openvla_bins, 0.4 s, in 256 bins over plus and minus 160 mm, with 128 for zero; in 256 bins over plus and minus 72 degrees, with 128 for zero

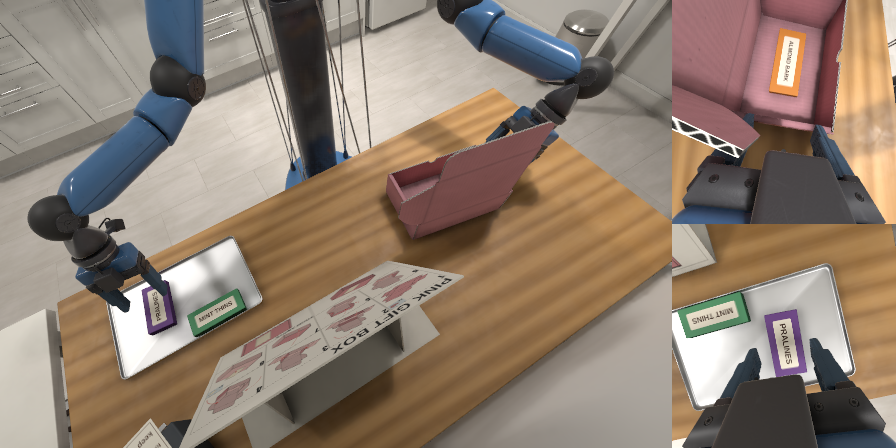R -408 152 654, 20 73 66, -90 40 -16, 69. L 389 -153 751, -45 58 67, -34 -81 47, 80. Base. Camera 692, -6 -48 -87

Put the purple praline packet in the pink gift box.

130 144 149 129 128 129 187 128 128 128 128 128 128 218 128 128 128
